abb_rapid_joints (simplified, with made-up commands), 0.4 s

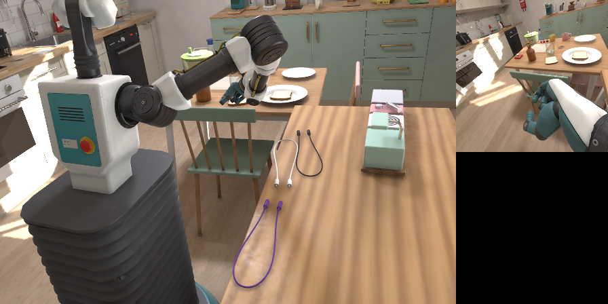R joints -26 125 119 37 21 114, 484 -184 955, -19 73 -66, 98 20 -6, 9, tips 18 29 106, 18 64 108, 7 44 75, -10 40 66, -21 39 60. Torso joints 230. Base. Camera -751 -739 1468, 80 36 -47, 35 -93 -10
MoveAbsJ [-25.9,124.6,118.9,37.1,21.2,114.5], v10, fine, tool0;
g_MoveTo 9.4;
Set_thumb [17.6,29.4,106.5];
Set_index [18.0,64.0,107.9];
Set_middle [6.6,43.6,74.7];
Set_ring [-9.6,40.3,66.3];
Set_little [-20.8,38.6,59.5];
Set_torso [230.4];
Set_base [0.0,0.0,0.0];

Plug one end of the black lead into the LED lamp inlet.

MoveAbsJ [-20.5,119.7,118.9,22.2,20.5,127.2], v150, fine, tool0;
Set_thumb [17.7,29.6,107.0];
Set_index [18.0,64.1,107.9];
Set_middle [6.6,43.6,74.8];
Set_ring [-9.7,40.9,66.0];
Set_little [-20.6,39.4,58.7];
Set_torso [189.3];
